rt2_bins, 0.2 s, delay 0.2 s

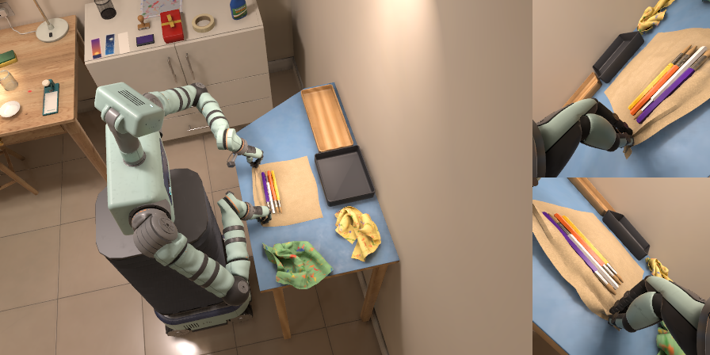R 366 -85 13, 2 1 -100, 100 -1 2, 0, tips 12 29 105, 18 39 104, 3 39 106. L 382 139 43, -8 0 -100, -100 1 8, 0, tips 13 -32 105, 18 -42 105, 3 -37 104. Base. Camera 356 -901 1616, 3 53 -85, 98 -20 -9

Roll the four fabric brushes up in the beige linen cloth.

0 131 128 135 128 137 128 255 128 128 128 128 128 128 128 128 128 128 128 128 128 128 128 255 128 128 128 128 128 128 128 128 128 128 128 128
